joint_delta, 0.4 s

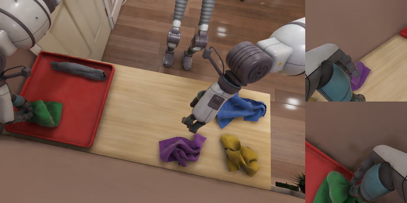R joints 94 50 -40 55 56 -73 -5, 898 -648 133, -13 -9 -99, 99 -6 -12, 0, tips 23 49 153, 30 66 155, 5 57 152. L joints 122 31 -94 97 66 -58 61, 819 -42 172, -5 -16 -99, -97 26 1, 44, tips 21 -26 153, 30 -90 155, 6 -90 154. Torso joints 400. Base. Camera 980 -177 765, -29 -1 -96, -14 99 3

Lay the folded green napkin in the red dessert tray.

R458508519512517550494500t503535484i498475488m502494497 L500500500500500500500501t500500500i500500500m500500500
